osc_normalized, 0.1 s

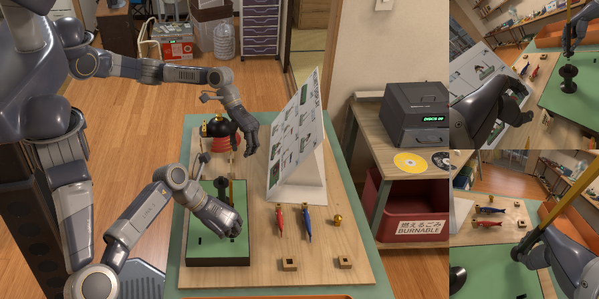R 436 -233 113, 20 23 -95, 74 -67 -1, 3, tips 15 39 124, 24 62 126, 6 52 124, -10 43 56, -22 42 51. L 531 32 152, -12 -21 -97, -61 79 -10, 36, tips 15 -21 124, 24 -72 125, 6 -72 125, -10 -40 66, -21 -39 60. Base. Camera 310 -951 975, 13 77 -63, 98 -19 -3

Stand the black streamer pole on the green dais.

[0.000, 0.000, 0.000, 0.000, 0.000, 0.000, 1.00, 0.000, 0.000, 0.000, 0.000, 0.000, 0.000, 0.000, 0.000, 0.000, 0.000, 0.000, 0.000, 0.000, 0.000, 0.000, 0.000, 0.000, 0.000, 0.000, 0.000, 0.000, 0.25, 0.000, 0.000, 0.000, 0.000, 0.000, 0.000, 0.000, 0.000, 0.000, 0.000, 0.000, 0.000, 0.000, 0.000, 0.000, 0.000, 0.000, 0.000]
